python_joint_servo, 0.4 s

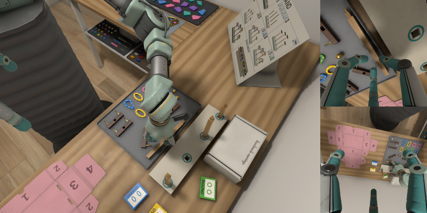R joints 106 10 -84 92 -116 122 132, 452 22 436, 0 0 -100, 0 100 0, 142, tips 0 -82 147, 71 41 147, -71 41 147. L joints 41 38 -49 82 88 -109 -99, 511 303 47, 0 0 -100, 96 26 0, 30, tips 0 23 147, 20 -11 146, -20 -11 147. Torso joints 495. Base. Camera 742 191 690, -46 23 -86, 50 87 -3
right.servo_j([1.854, 0.168, -1.459, 1.600, -2.019, 2.127, 2.307])
right.gripper.move(0.142)
right.move_thumb(0.000, -0.082, 0.147)
right.move_index(0.071, 0.041, 0.147)
right.move_middle(-0.071, 0.041, 0.147)
left.servo_j([0.714, 0.657, -0.852, 1.430, 1.530, -1.902, -1.734])
left.gripper.move(0.030)
left.move_thumb(0.000, 0.023, 0.147)
left.move_index(0.020, -0.011, 0.146)
left.move_middle(-0.020, -0.011, 0.147)
torso.move(0.495)
base.move(0.000, 0.000, 0.000)

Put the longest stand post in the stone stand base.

left.servo_j([0.683, 0.643, -0.851, 1.402, 1.481, -1.850, -1.772])
left.move_middle(-0.020, -0.012, 0.147)
